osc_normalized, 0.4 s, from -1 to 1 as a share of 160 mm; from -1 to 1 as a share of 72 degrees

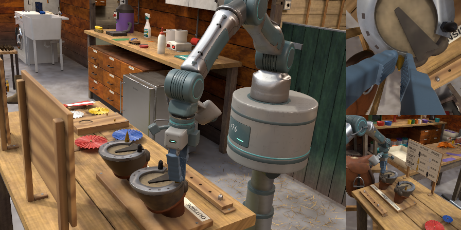R 607 382 135, -1 -1 -100, -71 -71 1, 11. Base. Camera 1004 1180 622, -40 -85 -34, -91 40 5

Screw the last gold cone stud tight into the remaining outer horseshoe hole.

[-0.008, 0.014, 0.000, -0.003, -0.004, -0.322, 0.99, 0.000, 0.000, 0.000]
